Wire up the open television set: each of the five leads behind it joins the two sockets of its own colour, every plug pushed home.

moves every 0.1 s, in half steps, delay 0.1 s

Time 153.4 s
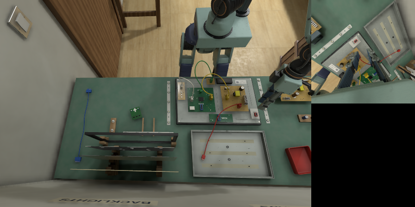C569 R609676314494596472456472415031e591549394

R471490473483518470500
R467490467488520471500
R460490461489522473500
R452492457492526475500
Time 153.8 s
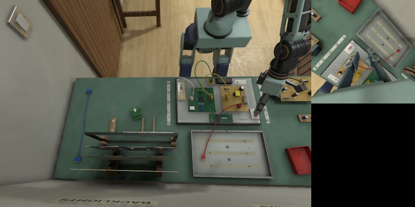C569 R602673307509592462438475425031e582547394

R449494455495528478500
R446496449498532480500
R442500448497534482500
R439502446494536485500
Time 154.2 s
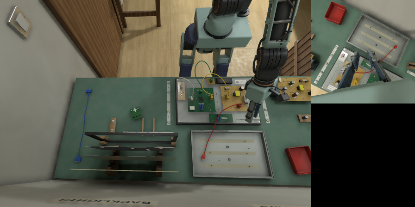C569 R590673296514589457420484442031e575549389

R436506446490534487500
R437510444488534490500
R436514446485536493500
R440516447484536494500
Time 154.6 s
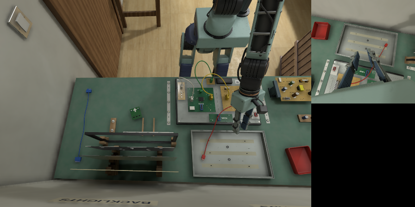C569 R576675284509584447407488466031e569552382

R442522448484534494500
R440526450484536497500
R443528452486536498500
R448532453487536497500e490534450
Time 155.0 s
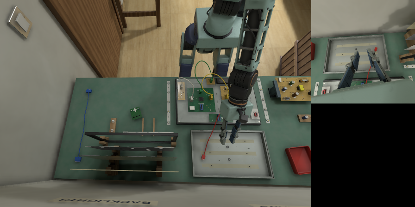C569 R563680273496578437401489493031e562558372

R449536458491536495500e500536448
R454542459492538494500e507540445
R459544465495538493500e514542449
R465546470498538493500e523542451
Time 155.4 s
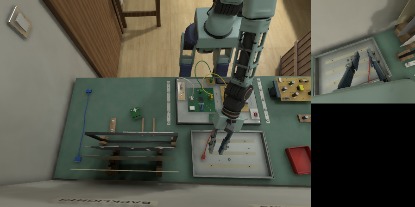C569 R553689264482575436402494521031e563566361

R471548476501536493500
R477550481501532493500
R485542490502522494500
R491530495501512496500
